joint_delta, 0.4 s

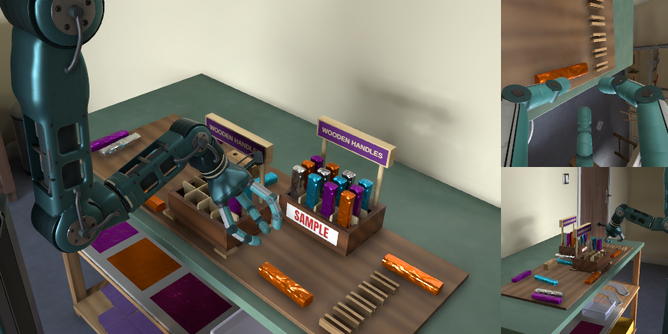R joints -31 -12 120 -11 -77 112, 402 43 137, 51 -56 -66, -22 -82 52, 40, tips 0 -29 152, 24 14 152, -25 14 152. Torso joints 787. Base. Camera 141 -757 834, 23 81 -55, 97 -26 2

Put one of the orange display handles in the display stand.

R524533392485607758501t500500500i500501500m500500500 B500500500
